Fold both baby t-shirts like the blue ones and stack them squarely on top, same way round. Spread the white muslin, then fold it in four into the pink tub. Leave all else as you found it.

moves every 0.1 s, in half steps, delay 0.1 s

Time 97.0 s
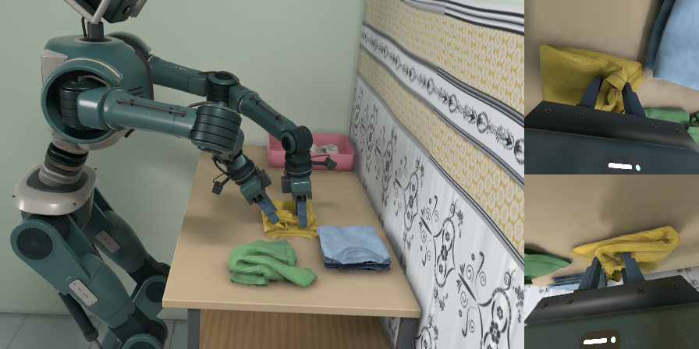C521 R515657571559581501496502600035e479579503 L533659571514599500505499400035e475589624

R501500478 L502500487
R500496484504504502500 L502496492499496498500
R498488485507510503500 L501490495499494498500
R493478485508512505500 L501480497500492500500
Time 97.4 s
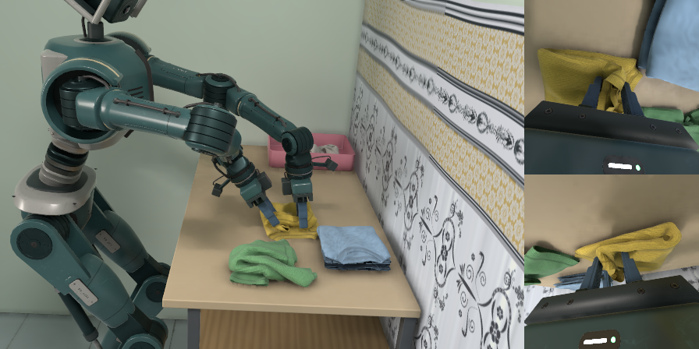C521 R515657567558581501498500600035e478579500 L533659569514599500507499400035e474589622

R490470487508512505500 L501470497500490500500
R488462488507512503500 L501462497497490499500
R487456489508512502500 L502458499497492499500
R487452489509512504500 L502456499498492501500
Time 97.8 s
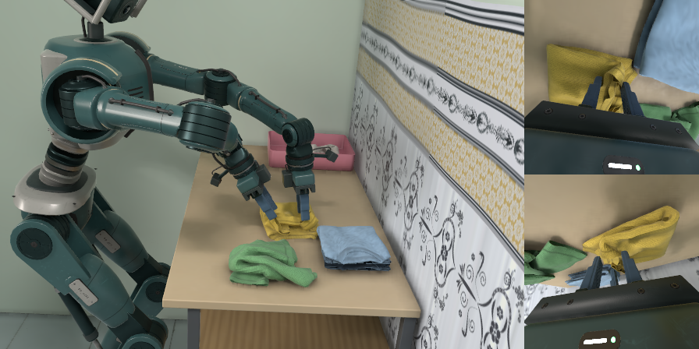C521 R513650564556583500507495600035e475576496 L533652568514599500513498401035e475586622

R488454491508512505500e488472484 L502456499500492500500e502470499
R492470495e494480494 L500472500500494500500
Re499490498
hold
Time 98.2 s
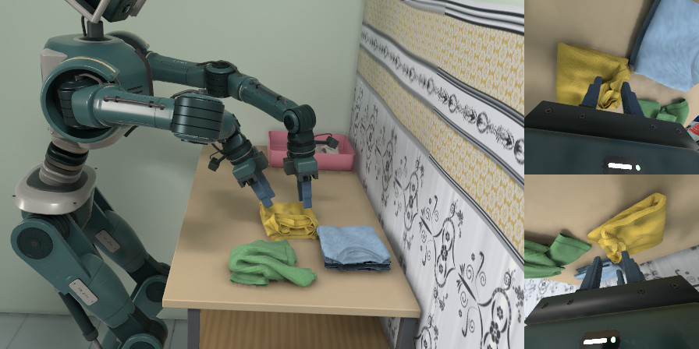C521 R511643563555584501513491599035e473571493 L533645568514599500518498402035e475581623

L500500500
R499500498500502500500 L498498501
R495498496504508502500 L499486505
R491494496508514505500 L498476508
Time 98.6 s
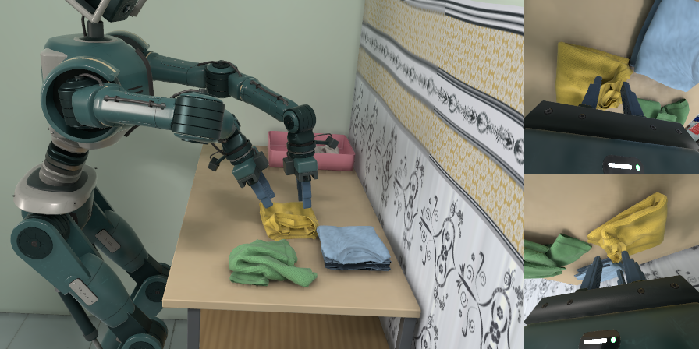C521 R511643563554584500514491599035e473571493 L533645568514599500518498402035e475581623

R487492494509516506500 L496472512
R486492492509516506500 L496474516
R485492491509516506500 L495478519
R484490489509518506503 L495482519500498500497
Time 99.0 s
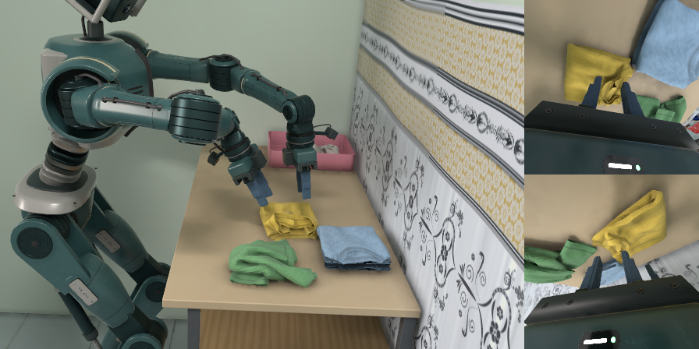C521 R508641561551586500526485595035e472571491 L533639571514599500518498402035e477577628

R481490488509518506500 L495488522497488502500
R482490490509518506500 L495492526492478502497
R479490489509518506500 L494494532488470503500
R479488489509516506500 L493496535488470503497
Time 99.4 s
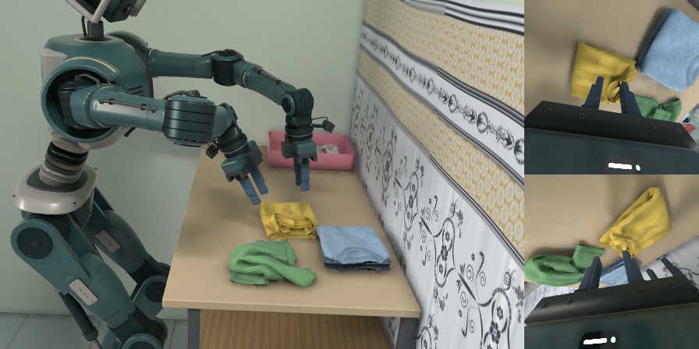C521 R504639559547589499539481590038e470571489 L531637576514599498529494404029e479575635

R479488489508516505500 L491496536490470504500e505488553
R480488486509518506500 L492496540490470504497
R480488486509518506500 L492496545490470504500
R481488488509516506500 L491496547488470503497
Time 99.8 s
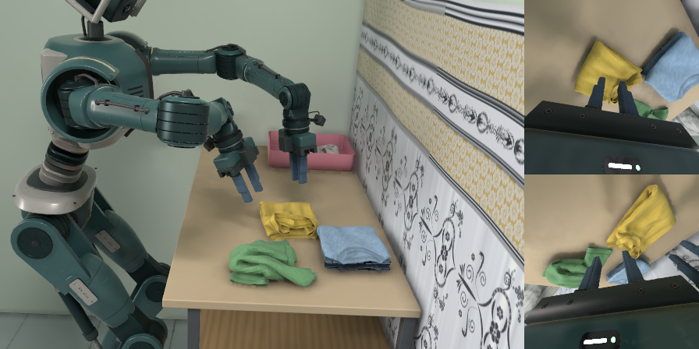C521 R500636556542591499551477583038e467571485 L530636584513599493549488414023e480573647

R482490490509516506500 L491496550488470503500
R482490490509518506500 L490498553490470504500
R482492490509518506500 L491498557490470504500
R485492491508518505503 L488498561489470502494e486496572
